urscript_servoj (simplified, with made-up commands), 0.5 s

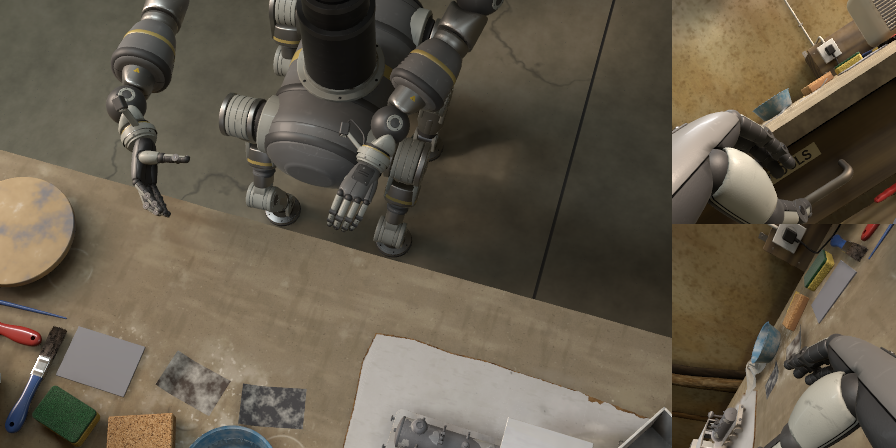R joints 10 17 -4 99 -87 37 -144, 569 -115 908, 23 96 17, 93 -16 -34, 81, tips 13 -10 103, 18 89 104, 3 90 105, -11 90 102, -24 88 86. L joints -11 18 -15 106 -53 -9 76, 471 148 745, 58 -22 -78, -80 1 -60, 28, tips 13 -19 104, 18 -60 105, 3 -59 105, -10 -60 102, -23 -62 92. Torso joints 240. Camera 1255 509 2444, -41 -19 -89, -32 95 -6
right: servoj([0.1660, 0.3029, -0.0709, 1.7363, -1.5111, 0.6406, -2.5075])
right: rq_move(0)
right: set_thumb([0.013, -0.010, 0.103])
right: set_index([0.018, 0.089, 0.104])
right: set_middle([0.003, 0.090, 0.105])
right: set_ring([-0.011, 0.090, 0.102])
right: set_little([-0.024, 0.088, 0.086])
left: servoj([-0.1994, 0.3133, -0.2614, 1.8488, -0.9321, -0.1603, 1.3188])
left: rq_move(167)
left: set_thumb([0.013, -0.019, 0.104])
left: set_index([0.018, -0.060, 0.105])
left: set_middle([0.003, -0.059, 0.105])
left: set_ring([-0.010, -0.060, 0.102])
left: set_little([-0.023, -0.062, 0.092])
set_torso([0.240])

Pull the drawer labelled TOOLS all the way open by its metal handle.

left: servoj([-0.1054, 0.1312, -0.1352, 1.6320, -1.0250, 0.0335, 1.2747])
left: rq_move(166)
